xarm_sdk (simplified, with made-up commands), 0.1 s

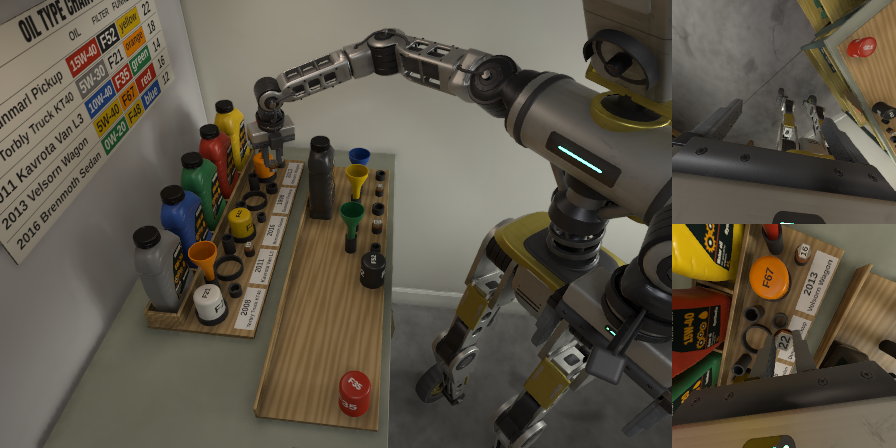R 351 -639 122, -1 -15 -99, -100 9 0, 24. L 333 216 354, 0 0 -100, 0 -100 0, 110. Base. Camera 690 278 812, -36 -62 -69, -86 50 0
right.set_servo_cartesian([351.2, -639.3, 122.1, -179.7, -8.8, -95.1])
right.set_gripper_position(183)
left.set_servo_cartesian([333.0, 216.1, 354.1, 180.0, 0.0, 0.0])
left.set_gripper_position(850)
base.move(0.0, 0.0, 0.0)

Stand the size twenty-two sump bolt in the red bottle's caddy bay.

right.set_servo_cartesian([357.5, -647.8, 88.1, -179.9, -9.8, -96.6])
right.set_gripper_position(2)
left.set_servo_cartesian([333.0, 216.2, 354.1, 180.0, 0.0, 0.0])
